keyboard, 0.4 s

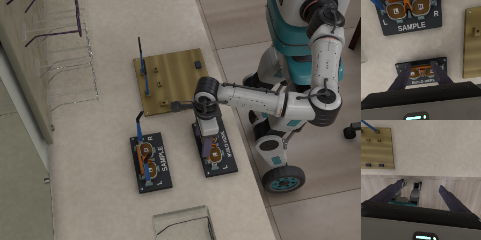R 51 1055 1402, 0 100 0, -9 0 100, 128. L 62 1265 781, -1 100 -1, -21 0 98, 69. Base. Camera 1302, 0 83 56, 100 1 0

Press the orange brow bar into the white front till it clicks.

L> r37 w1 q1 x1
